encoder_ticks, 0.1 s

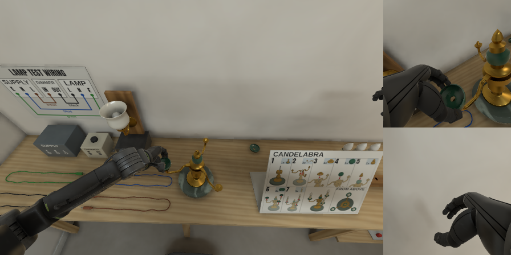R joints -12 71 24 102 46 -38 4, 537 -554 1251, 50 -38 -78, 86 14 48, 37, tips 13 15 104, 20 64 106, 5 64 105, -9 34 55, -18 33 50. L joints 17 45 -46 123 20 -65 65, 443 127 1012, 0 -27 -96, -100 -1 0, 47, tips 13 -7 104, 20 -67 105, 5 -66 105, -9 -36 47, -18 -35 43. Torso joints 915. Base. Head 3 49. Camera 131 2 1583, 66 3 -75, 5 -100 0
1913,2858,2320,3210,2576,1615,2089,37,13,15,104,20,64,106,5,64,105,-9,34,55,-18,33,50,2246,2563,1528,3446,2273,1303,2782,47,13,-7,104,20,-67,105,5,-66,105,-9,-36,47,-18,-35,43,915,0,0,2048,2081,2602

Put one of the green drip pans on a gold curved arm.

1913,2858,2319,3210,2576,1616,2089,36,12,15,105,21,64,105,5,64,105,-9,34,56,-17,33,50,2235,2555,1522,3433,2256,1317,2784,32,13,-24,103,19,-60,104,5,-58,103,-9,-36,47,-18,-35,43,915,0,0,2048,2080,2602
